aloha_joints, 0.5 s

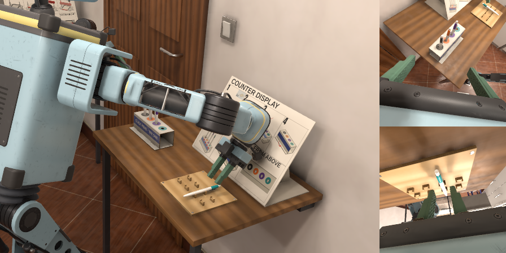R joints 89 85 -92 90 -72 98 -150, 269 -524 60, -56 29 -78, -46 -89 0, 30. L joints 75 28 -44 107 83 -80 -26, 483 30 210, 4 -70 -71, -100 -5 -1, 110. Torso joints 443. Base. Camera -889 -1028 849, 79 42 -44, 50 -86 8
[1.317, 0.493, -0.775, 1.865, 1.443, -1.405, -0.451, 1.00, 1.557, 1.482, -1.611, 1.569, -1.258, 1.713, -2.619, 0.28, 0.443, 0.000, 0.000, 0.000]

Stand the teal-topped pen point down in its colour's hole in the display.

[1.317, 0.493, -0.775, 1.865, 1.443, -1.405, -0.451, 1.00, 1.507, 1.446, -1.630, 1.529, -1.262, 1.639, -2.647, 0.28, 0.443, 0.000, 0.000, 0.000]
